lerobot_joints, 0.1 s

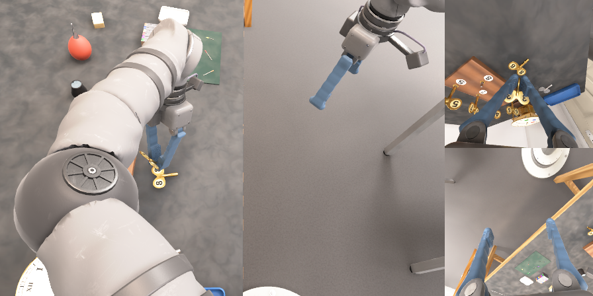R joints 91 35 -87 93 128 -114 71, 563 -162 190, 0 0 -100, -41 91 0, 124. L joints 92 20 -117 63 -111 111 -66, 576 226 64, -31 24 -92, -90 -38 20, 5. Camera 275 297 702, 39 -29 -87, -40 -91 13
{"right_j1.pos": 90.7, "right_j2.pos": 35.0, "right_j3.pos": -87.5, "right_j4.pos": 92.5, "right_j5.pos": 128.1, "right_j6.pos": -113.7, "right_j7.pos": 70.5, "right_grip.pos": 100, "left_j1.pos": 91.8, "left_j2.pos": 20.2, "left_j3.pos": -116.7, "left_j4.pos": 63.0, "left_j5.pos": -111.1, "left_j6.pos": 110.5, "left_j7.pos": -65.6, "left_grip.pos": 4}

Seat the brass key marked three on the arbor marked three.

{"right_j1.pos": 90.7, "right_j2.pos": 35.0, "right_j3.pos": -87.4, "right_j4.pos": 92.5, "right_j5.pos": 128.1, "right_j6.pos": -113.7, "right_j7.pos": 70.5, "right_grip.pos": 100, "left_j1.pos": 92.6, "left_j2.pos": 16.6, "left_j3.pos": -123.6, "left_j4.pos": 56.6, "left_j5.pos": -113.4, "left_j6.pos": 116.8, "left_j7.pos": -65.8, "left_grip.pos": 0}
